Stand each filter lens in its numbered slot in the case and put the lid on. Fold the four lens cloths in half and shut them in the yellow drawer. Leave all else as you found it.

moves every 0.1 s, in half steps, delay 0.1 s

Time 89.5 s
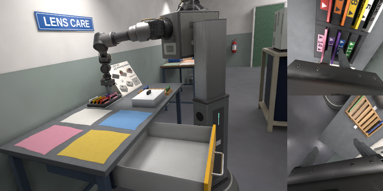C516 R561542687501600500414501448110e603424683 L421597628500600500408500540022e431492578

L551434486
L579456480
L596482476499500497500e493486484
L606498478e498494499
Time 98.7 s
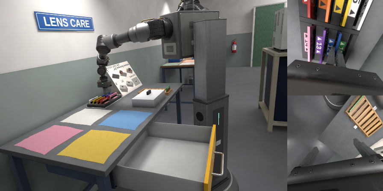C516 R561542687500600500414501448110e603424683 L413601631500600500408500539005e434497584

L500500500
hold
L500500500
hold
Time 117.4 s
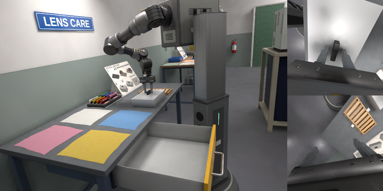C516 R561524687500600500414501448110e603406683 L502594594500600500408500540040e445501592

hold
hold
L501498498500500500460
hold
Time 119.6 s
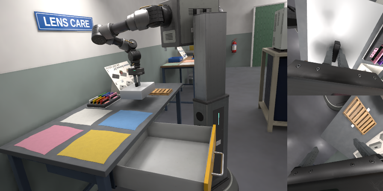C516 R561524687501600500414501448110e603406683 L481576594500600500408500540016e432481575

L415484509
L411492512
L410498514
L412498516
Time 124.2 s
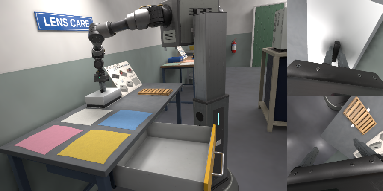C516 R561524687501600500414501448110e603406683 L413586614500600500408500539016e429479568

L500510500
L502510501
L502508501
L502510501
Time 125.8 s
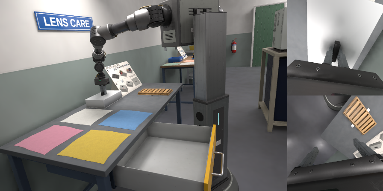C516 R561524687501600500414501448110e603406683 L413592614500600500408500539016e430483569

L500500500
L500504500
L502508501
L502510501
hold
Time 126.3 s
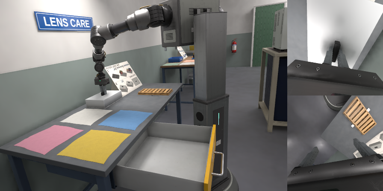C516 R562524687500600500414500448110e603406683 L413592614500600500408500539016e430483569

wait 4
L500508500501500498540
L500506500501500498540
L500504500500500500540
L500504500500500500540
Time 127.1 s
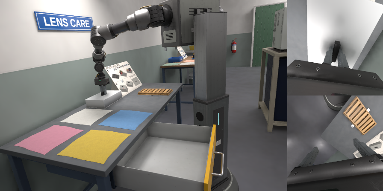C516 R562524687500600500414500448110e603406683 L413592614500600500408500539024e430483569

L502500501500500500529
hold
L503500499
hold
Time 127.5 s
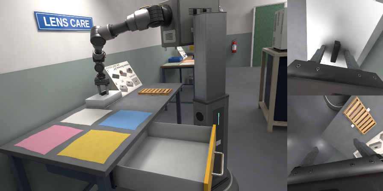C516 R561524687500600500414501448110e603406683 L413593614500600500408500539060e430483569

hold
hold
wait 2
L498500499
hold
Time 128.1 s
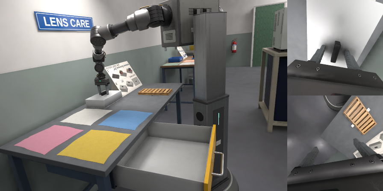C516 R561524687500600500414501448110e603406683 L413593614500600500408500539060e430484569

hold
hold
R501502503500504500460 L500496500
R500502504500510500460e509512515 L500492500
R501504507500516500460e516520524 L500484500
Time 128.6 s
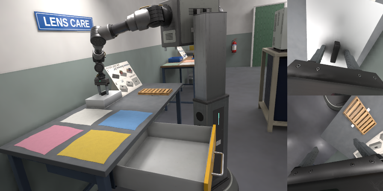C516 R561524687500600500414501449110e603406683 L413593614500600500408500539060e430483569

R503506510500522500460e520528530 L502478501
R504512512500530500473e520532532 L502470501
R503512514500536500500e521536532 L502464501
R503512514500540500500e521538532 L502462501
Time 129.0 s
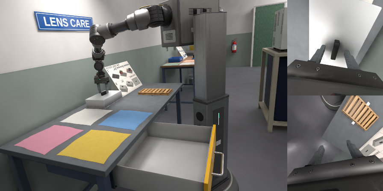C516 R562526689501600500408501462069e607411689 L413589614500600500408500539060e430481568

R502512516500540500500e521540532 L502460501
R504512517500540500500e521542532 L503462499
R504514517500540500500e520540530 L506462500
R504514517502540501500e519540527 L512464503500502500500
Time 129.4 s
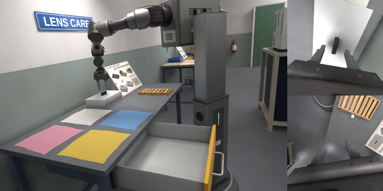C516 R562528692501600500401501488061e611419695 L413581614500600500408500539060e428476565

R504514517502540501500e518540525 L516464504
R502512516500540500500e517540522 L523468503
R503512514500540500500e513530516 L527474502499502497500
R503512514500538500500 L531480504499504497500
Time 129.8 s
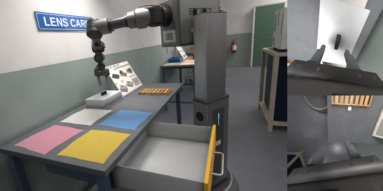C516 R563531696500600500401500516061e614427700 L416574614499600500408499540060e428472563

R504512517500540500500 L534482507500504500500
R502514516500540500500 L535486505500504500500
R502512516500540500500 L536488506500504500500
R502512516502540501500 L537490504500504500500
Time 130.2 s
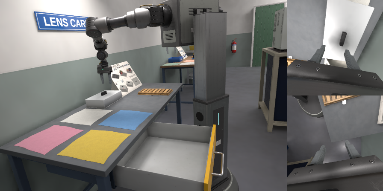C516 R563533699500600500409501542061e616431702 L423571615500600500409500542060e427470563

R504512517502538501500 L539490505500504500500
R504512517500538500500 L537490504500504500500
R504512517500540500500 L538488507500504500500
R505514515500540500500 L536488506500504500500
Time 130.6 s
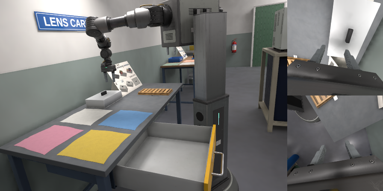C516 R564536702500600500424500565061e617434703 L430569616500600500411500545060e427469563

R502514516500540500500 L536490506501504498500
R502512516500540500500 L536490506499504497500
R502512516500540500500 L538490507498504499500e503490519
R504512517500540500500 L538490507500504500500
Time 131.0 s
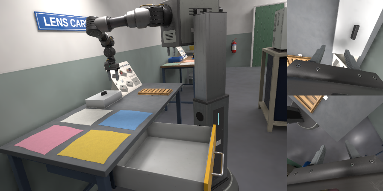C516 R564538705500600500445501583061e618438705 L437566617500600500412500547060e428469564

R504512517502538501500 L537490504500504500500
R505514515502540501500 L537490504500504500500
R502512516500540500500 L537488504500504500500
R502512516500540500500 L539490505500504500500
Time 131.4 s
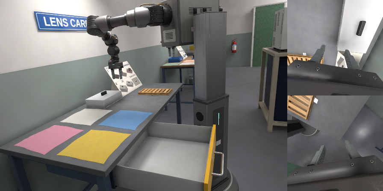C516 R565541708500600500469500595061e618441706 L445564618500600500413500550060e428467567

R502512516500540500500 L538490507500504500500
R504512517500540500500 L538490507500504500500
R504512517500540500500 L536490506501504498500
R505514515500540500500 L537490504499504497500
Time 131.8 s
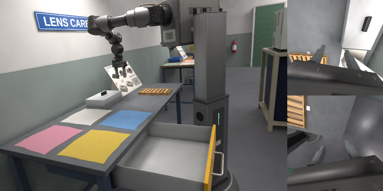C516 R566543712500600500496500600061e619444707 L452562620500600500415500552060e429467570

R503512514502536501500e502510501 L533490505498504499500
R501508509502524501500 L523492503e503490519
R500502504 L510496502
hold
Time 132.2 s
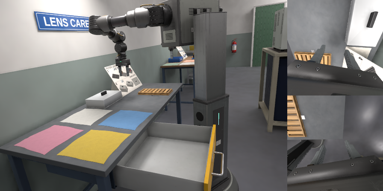C516 R566546714500600500520500598061e620446707 L458561620500600500416500554060e430466574

R500498500500500500500
hold
R500500500500504500500 L505500504
R500502500500512500500 L512500513500502500500
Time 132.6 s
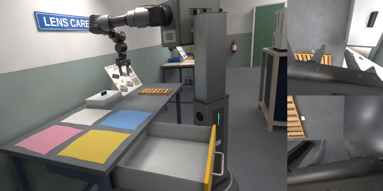C516 R566545715500600500521500598061e620446707 L459560620500600500416500554060e430465574

R500504500500522500500 L524498525500504500500
R500504500500532500500 L533496535500506500500
R502504501500538500500 L539494542500506500500
R502504501500540500500 L541494542500506500500
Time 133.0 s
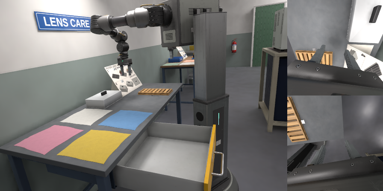C516 R566546714500600500534500594061e620447708 L462560624500600500417500556060e432466579

R501504498500540500500 L541496542500508500500
R501504498500542500500 L541496542500508500500
R500504500500540500500 L539496542502506501500
R500504500500540500500 L539494542502506501500
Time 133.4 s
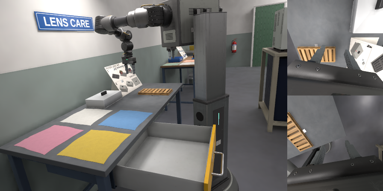C516 R566547714500600500559500581061e620450708 L471559633500600499420500560060e436466590

R500506500500540500500 L541494542501506498500e528492548
R501506498500540500500 L541494542501508498500
R500504500500540500500 L540496544500508500500
R500504500500540500500 L541496542500506500500
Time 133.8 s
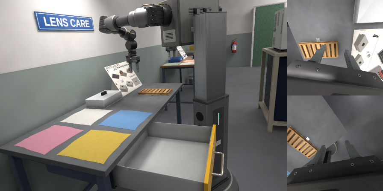C516 R566548714500600500578500562061e621452709 L478558641501600500423500563060e442465599

R500504500500540500500 L539494542500506500500
R501504498500540500500 L539494542500506500500
R499504497500540500500 L541496542500508500500
R500504500500540500500e500504500 L541496542502506501500e539490542
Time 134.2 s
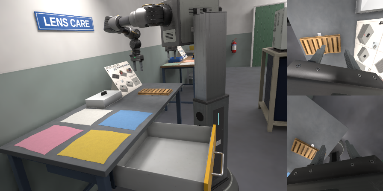C516 R566549714500600500592500538061e621454709 L486557650500600500426501567060e449465609

R500504500500540500500 L539496542502506501500e543476543
R500504500500540500500 L539494542500506500500e546478542
R501504498500540500500 L539494542500508500500e544486539
R503506499500540500500 L539496542500508500500e543494537
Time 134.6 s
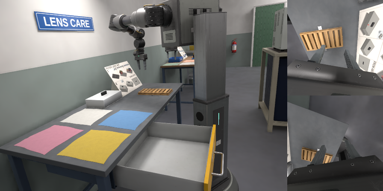C516 R566549714500600500599500511061e621455709 L494557658500600500429500570060e457462617

R500502500500540500500 L539494542502506501500
R500504500500540500500 L540496540500506500500
R500504500500540500500 L541494542500506500500
R500504500500540500500 L541496542500508500500
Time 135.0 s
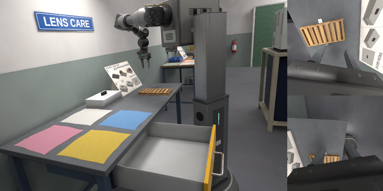C516 R566550714500600500599500484061e622457709 L502556666500600500432500573060e466461624

R500504500500540500500 L541496542
R500504500500540500500e502500501 L541496542501506498500
R500504500500540500500e498490499 L539494542503506499500
R498504499500540500500 L539494542502508501500
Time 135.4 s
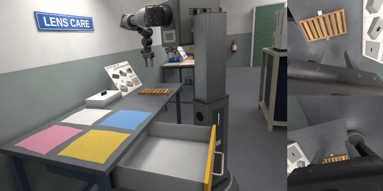C516 R566551714500600500590500457061e622459709 L510555675500600500435500576060e476461631

R499504497500540500500 L539494542502508501500
R501506498500540500500 L541494542500508500500
R502504501500538500500e502500501 L537496541500506500500
R500504500500536500500 L536496538500506500500
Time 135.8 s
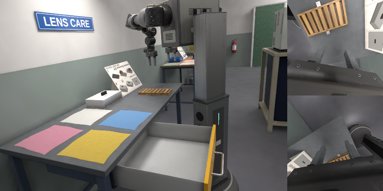C516 R566552714500600500575500434061e622459709 L518554683500600500440500580060e487462636

R498502499500530500500 L530498532
R499502497500522500500 L523498522502504501500
R498500499500514500500 L514498514
hold
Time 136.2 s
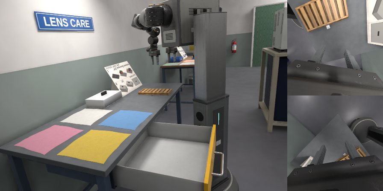C516 R566553714500600500560500420061e622459709 L524553690500600500442500581060e497462639

R500500500500502500500
hold
hold
B498500502
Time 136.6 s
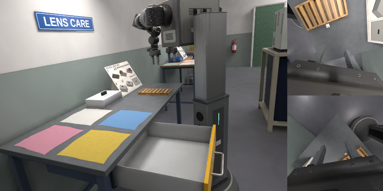C516 R566553714500600500557500418061e622460709 L525553691500600500443500582060e499462639

B492500509
B482500520
R500496494 B472499533
B462498545
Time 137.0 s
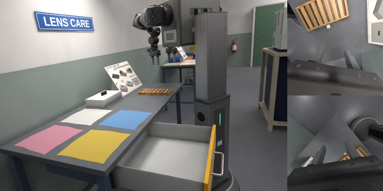C516 R565554712500600499559500419061e621460707 L525554688500600500441500581060e499462635

R498492488 L498494488 B455497554
R497496492 B447497559
B441496566
R503500499 L503500499 B436495571
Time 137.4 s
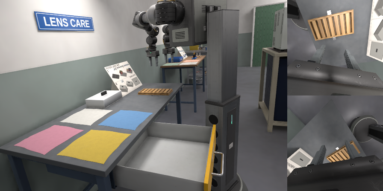C516 R555553692500600500569500428061e612460696 L519553662500600500431500572060e501462607

B432494575
B429494575
B428494575
B429494574
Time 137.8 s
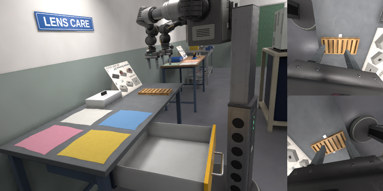C516 R546553660500600500583500444061e600460676 L517553623500600500417500556060e511462566

B430494573
L501500503 B433495569
L501500503 B437495564
B444496556
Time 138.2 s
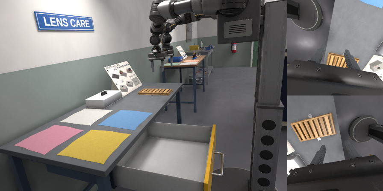C516 R545553626500600500593500464061e594460653 L524553583500600501407500536060e530462526

B450496550
R499502504 L499502504 B458497541
L498502506 B467498532
R498504506 B476498522
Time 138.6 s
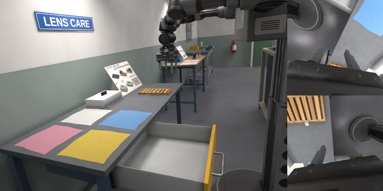C516 R549552601500600500598500479061e593460636 L535553556499600501402499521060e550462501

L498502506 B486499513
R498502506 L496502505 B494499506
B499499507
B501499515
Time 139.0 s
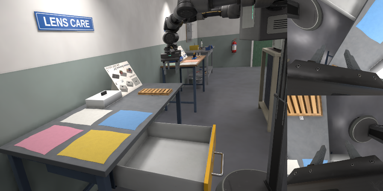C516 R552553595500600500599500483061e594460631 L540553549499600501401499517060e557462494

B501499525
R499498493 B501499533
L501498492 B500499540
B500499547
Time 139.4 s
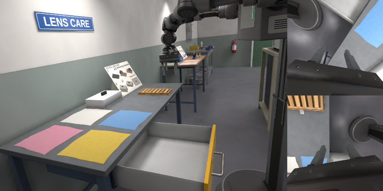C516 R546553589500600500599500489061e587460627 L537553543500600500401500511060e558462488

R501500498 B500499553
L500500500 B500499559
B500499565
B501499570
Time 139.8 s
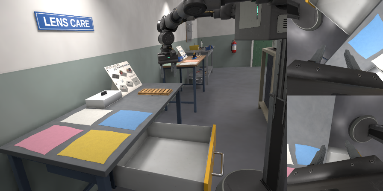C516 R535553569500600500600500504061e570460613 L533553521500600500400500496060e562462471

R500498496 B501499576
B500499581
L501500496 B500499582
B501499583
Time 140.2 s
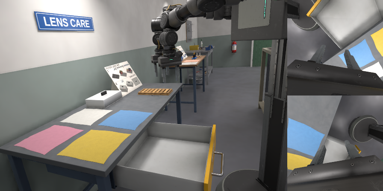C516 R525553538500600500597500525061e549460588 L533553491500600500403500475060e572462448

B501499585
R502500501 B501499586
B501498587
B501498584
